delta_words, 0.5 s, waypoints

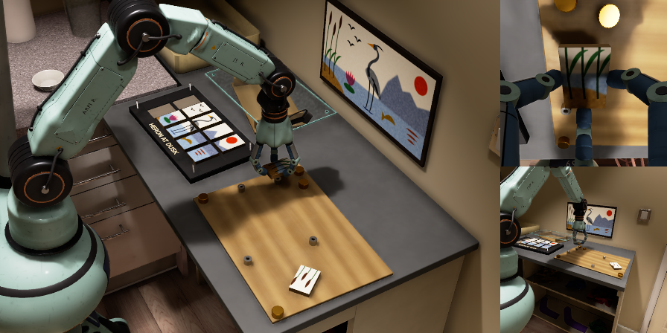R 58 1093 1305, 2 100 -1, -2 -1 -100, 46, tips 0 -32 147, 28 18 147, -24 14 146. Base. Camera 1171, 0 64 77, 100 0 0

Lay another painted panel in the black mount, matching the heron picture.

R left 137 away 133 tipnear 1 ccw 1 tipright 1 close 15t500508498i492491497m505498499
